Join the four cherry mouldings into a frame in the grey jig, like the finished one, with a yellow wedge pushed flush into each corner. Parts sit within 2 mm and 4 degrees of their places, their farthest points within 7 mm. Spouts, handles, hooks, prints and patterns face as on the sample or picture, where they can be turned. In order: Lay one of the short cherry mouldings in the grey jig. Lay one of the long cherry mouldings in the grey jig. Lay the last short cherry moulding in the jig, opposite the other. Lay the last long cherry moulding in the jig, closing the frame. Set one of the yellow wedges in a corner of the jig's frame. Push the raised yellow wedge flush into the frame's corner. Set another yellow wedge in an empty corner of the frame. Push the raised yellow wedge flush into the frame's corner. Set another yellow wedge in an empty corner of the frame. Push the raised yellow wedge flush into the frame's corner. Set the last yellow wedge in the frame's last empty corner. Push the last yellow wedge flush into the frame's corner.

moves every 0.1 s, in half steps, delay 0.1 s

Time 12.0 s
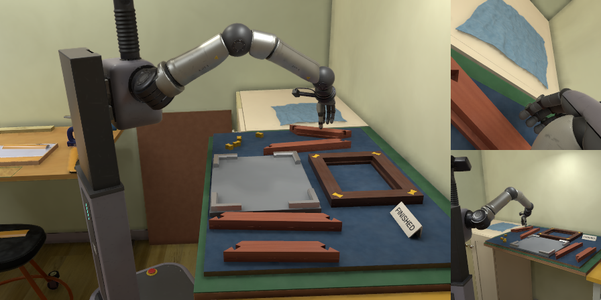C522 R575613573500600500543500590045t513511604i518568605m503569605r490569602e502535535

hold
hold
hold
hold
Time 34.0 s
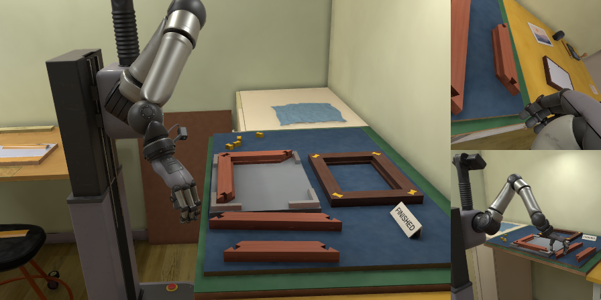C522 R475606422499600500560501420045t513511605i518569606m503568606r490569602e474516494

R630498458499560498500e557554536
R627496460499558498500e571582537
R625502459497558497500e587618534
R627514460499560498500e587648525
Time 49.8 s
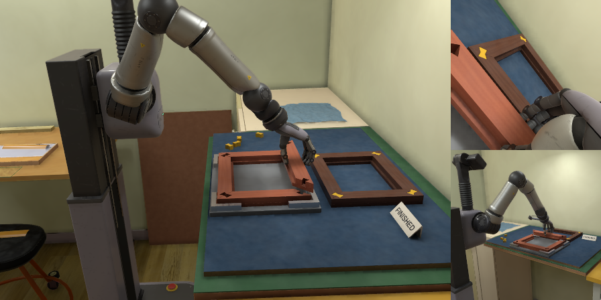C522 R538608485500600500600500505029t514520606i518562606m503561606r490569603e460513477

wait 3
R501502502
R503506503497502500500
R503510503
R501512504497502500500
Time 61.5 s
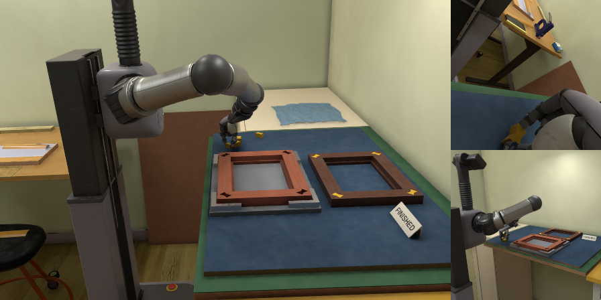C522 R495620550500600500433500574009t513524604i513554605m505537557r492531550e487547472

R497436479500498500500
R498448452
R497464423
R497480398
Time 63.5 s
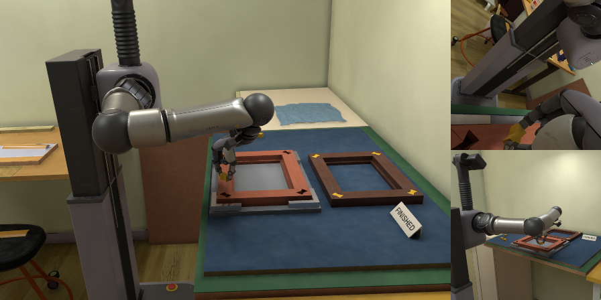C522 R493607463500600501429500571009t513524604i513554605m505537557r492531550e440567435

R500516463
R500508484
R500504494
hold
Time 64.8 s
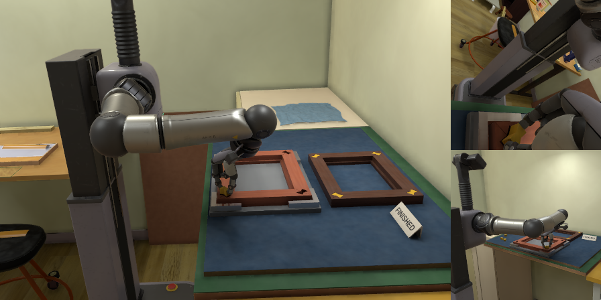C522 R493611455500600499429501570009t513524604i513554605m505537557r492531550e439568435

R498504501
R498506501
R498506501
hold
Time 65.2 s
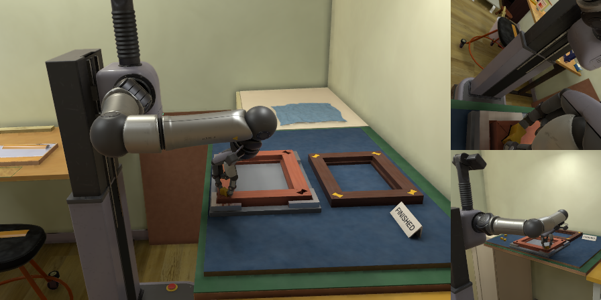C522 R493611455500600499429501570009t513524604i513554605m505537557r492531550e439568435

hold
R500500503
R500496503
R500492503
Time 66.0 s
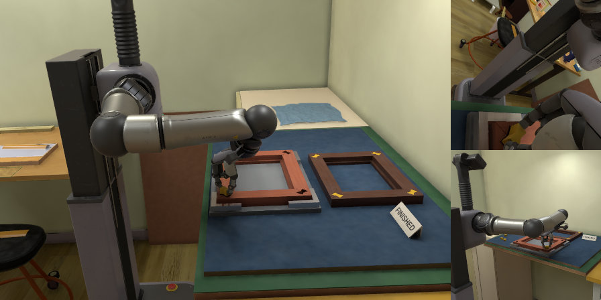C522 R493611455500600499429501570009t513524604i513554605m505537557r492531550e439568435

hold
R500500503498500504500
R498500504497500505500
R500502506497500505500
hold
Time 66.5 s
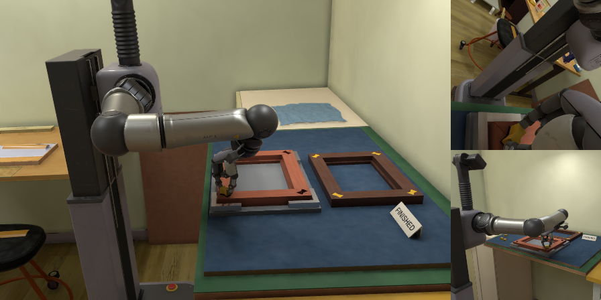C522 R493611455498600498429500570009t513524604i513554605m505537557r492531550e440567435

R500502503
R498504501
R498504501
R500506503
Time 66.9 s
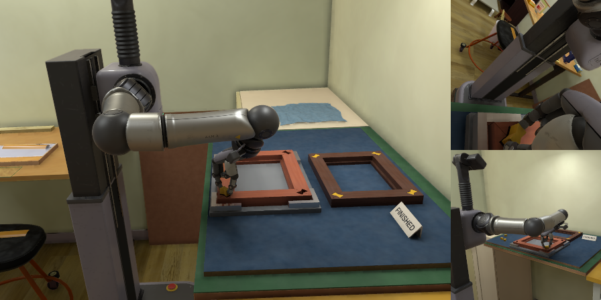C522 R493611455497600498429500570009t513524604i513554605m505537557r492531550e440567436

R500504503
R500506503
hold
hold
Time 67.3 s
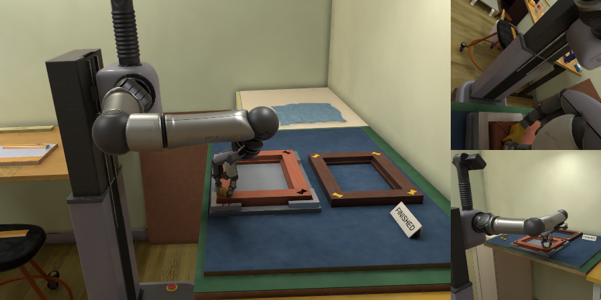C522 R493612455497600498429500570009t513524604i513554605m505537557r492531550e440567436

hold
R500500500t500505499i501494499
R500496500t499500500i500499500
R500492503t500498500i500501500
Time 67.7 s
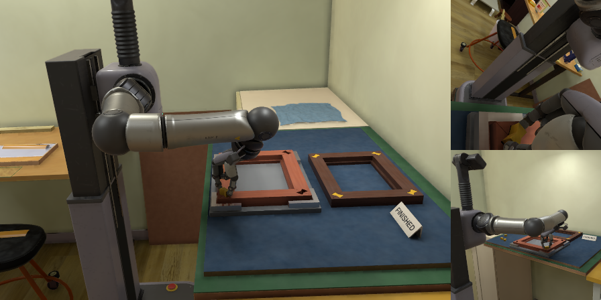C522 R493612455497600497429500570009t513524604i513554605m505537557r492531550e440567436

R498486504t500497500i500503500
R495480507t500496500i500504500
R491476511t500493500i500508500m500500501r500501502
R483480520t500492500i500509500m500500502r500501504
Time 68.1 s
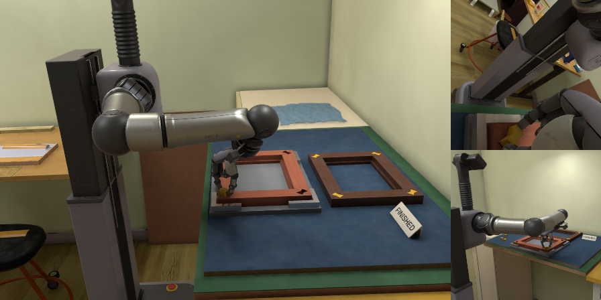C522 R492610455497600498429500570014t513521604i513557606m505537557r492531550e440567435

R475488526m500501503
R474496528t500496500m500500504r500501504
R477500522r500501502
R485500516r500501502
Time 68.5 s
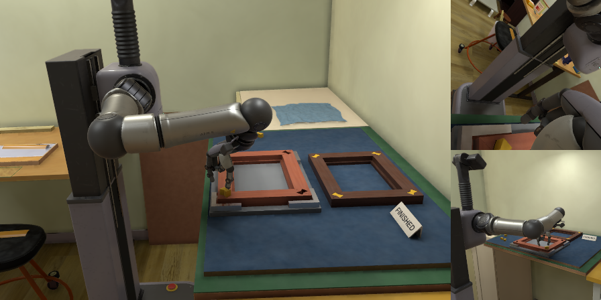C522 R489608459497600497429500570026t513513604i513566606m505537560r492532554e437569435

Rm500500501
hold
hold
R500500503
R500504503
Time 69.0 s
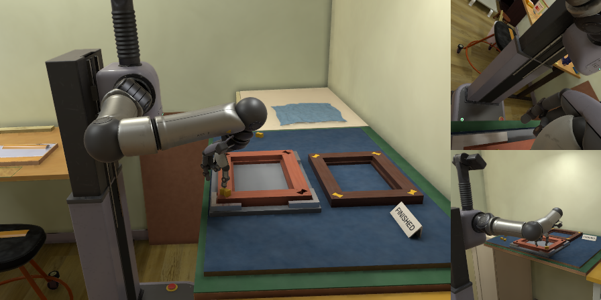C522 R487608460497600498429500570027t513512604i513566606m505537562r492533556e436571435

R501510504
R501512504
R500512503
R498516501
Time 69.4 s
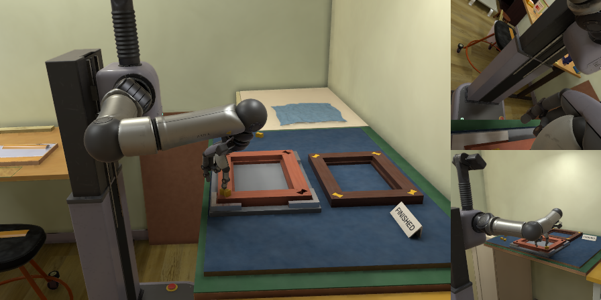C522 R487609461497600497429500570027t514512604i513566606m505537562r492533556e436571435

R500520500
R500522500t499501501
R500526500t499502501
R500528500
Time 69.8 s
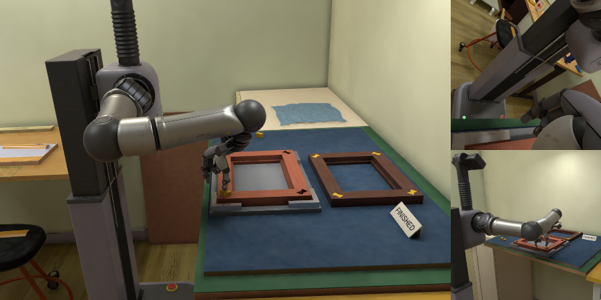C522 R487610461499600496429502570028t513510604i513566606m505537562r492533556e436571435

R500530500
R500532500t499504500
R500530500
R500534500t498505500
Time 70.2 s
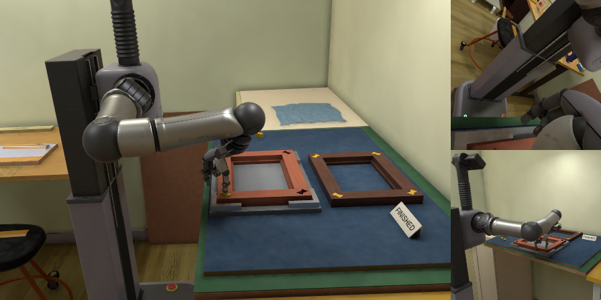C522 R487612461499600496429503570029t513510605i513566606m505537562r492533556e435571435

R502532499
R502536499505500506500
R500540497t498506501
R500542497
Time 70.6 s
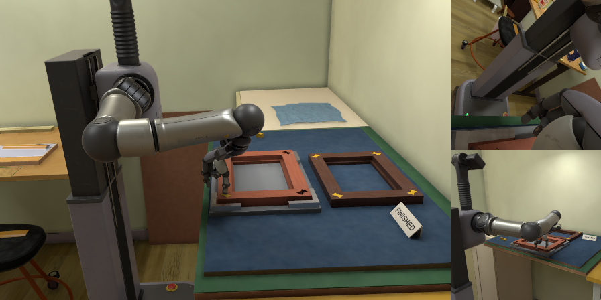C522 R487613461500600495429504570029t514510604i513566606m505537562r492533556e435571435

R506502498501500502500t497507501
R507504496501500502500t497508500
Rt497508500
R501504502503500503500
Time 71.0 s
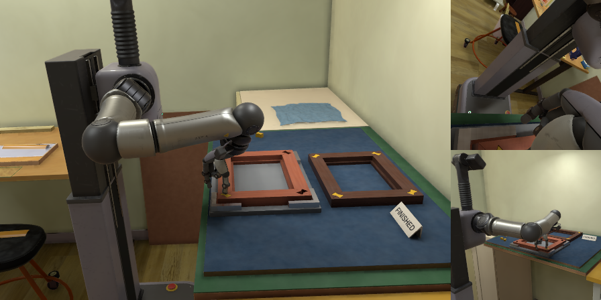C522 R488613460502600493429506570025t513514605i513566606m505537562r492533556e435572435

hold
hold
R501490502t498501499
R501478502
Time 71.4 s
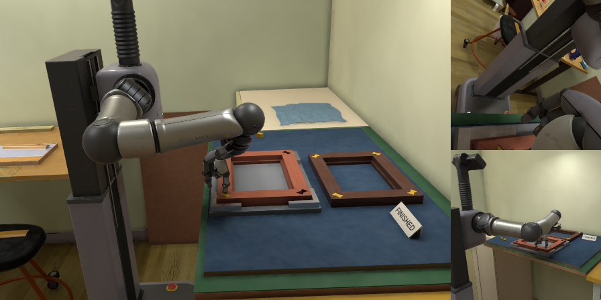C522 R488613461501600494429505570023t512516605i513566606m505537562r492533556e435572435

R501476502t500499500
Rt501496500
Rt502496500
R498498501
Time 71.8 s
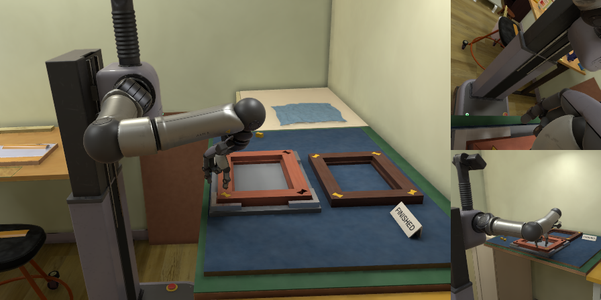C522 R488610461501600494429504570025t511514604i513566606m505537562r492533556e435571435

hold
hold
R501492507500498500500
R501486517500494500500
R505484540500484500500
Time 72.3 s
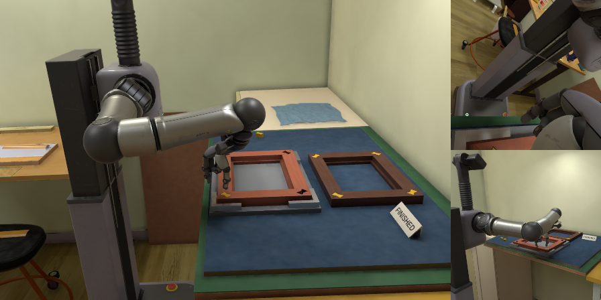C522 R488609461500600495429504570027t512512604i513566606m505537562r492533556e435571435

R509486566500474500500
R514492596501462502500
R515496616503452500500
R517498630503448500500
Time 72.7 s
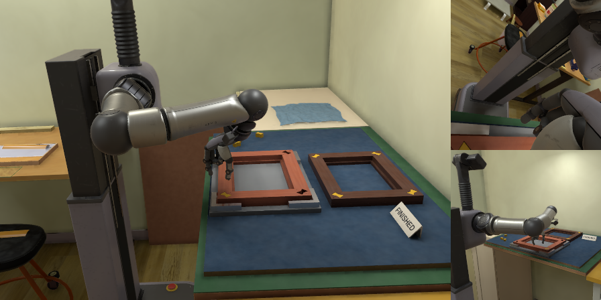C522 R489607470501600495420504560027t512512604i513566606m505537562r492533556e441566436

R516500636503446500500
R518500638503444500500
R516500639504444502500
R518500638504444502500e616450593
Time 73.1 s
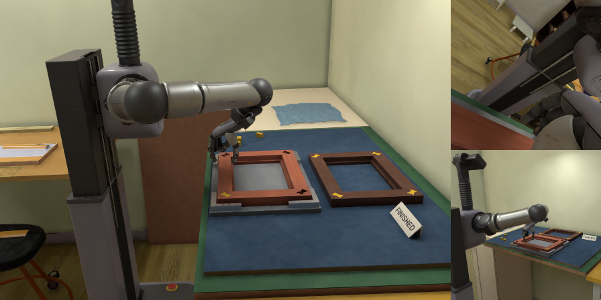C522 R492607491502600496406503533027t512512604i513566606m505537562r492533556e458552443

R518498638504444502500e611462605
R518498638503444500500e604474616
R516500639501444502500
R516500639501446502500
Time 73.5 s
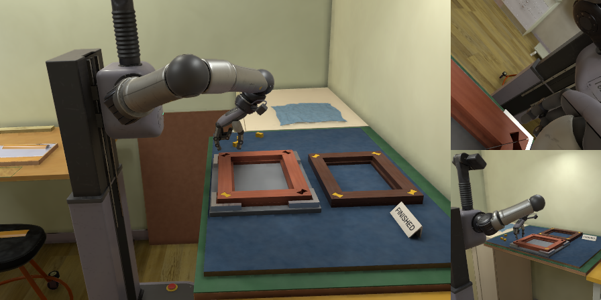C522 R496607514502600498400502501027t512512604i513566606m505537562r492533556e478544460

R516502639503446503500
R516512636504446502500
R515522632503446500500
R512534616503452500500
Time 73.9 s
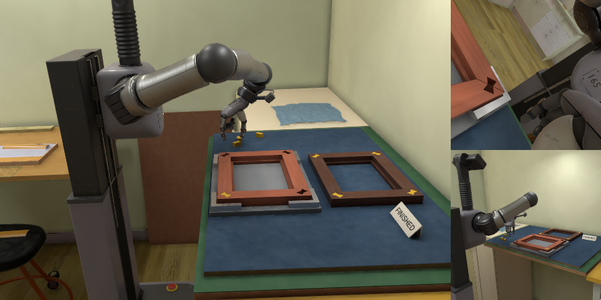C522 R499607537501600499405500469027t512512604i513566606m505537562r492533556e491543484

R508540596500462500500
R505536564501474502500
R503526537
R502512514502494499500
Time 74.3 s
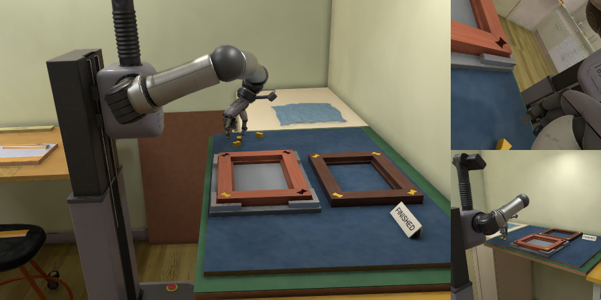C522 R501613553500600500414500449027t512512604i513566606m505537562r492533556e496548504

hold
hold
hold
R498500501500500500500
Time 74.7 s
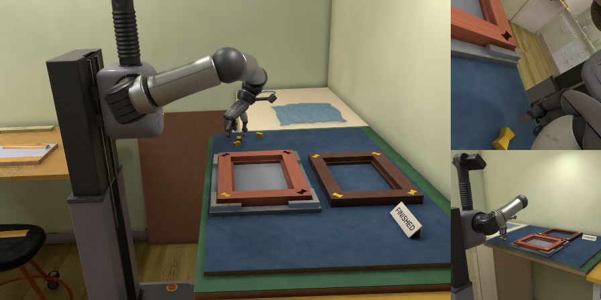C522 R501615556500600500417500445027t512512604i513566606m505537562r492533556e497549506

Rt500505500i500495500
R497508500
R497518500498500501500t500505500i500494499
R497526500t500504500i500494499
R497526500t500504500i500494500e507520502
R500518500t500504500i500496500
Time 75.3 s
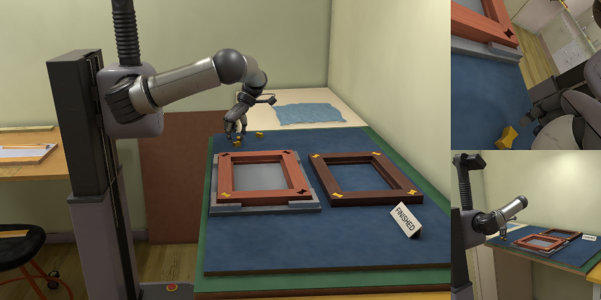C522 R501618556500600500417499445019t513517604i513560605m505537562r492533556e497550506

Rt500504500i500496500
R500502500t500504500i500495500
Rt500504500
R497500500t500499500i500499500
